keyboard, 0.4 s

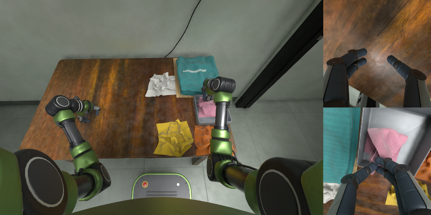R 262 737 491, 6 100 8, 34 5 -94, 0, tips 0 -8 146, 12 4 147, -12 3 147. L -403 767 379, -9 99 8, 80 2 60, 44, tips 0 31 146, 12 -30 147, -12 -30 147. Base. Head 0 60. Camera 859, 0 87 50, 100 0 0

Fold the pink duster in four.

R> a8 r41 w2 i5 q6 l2
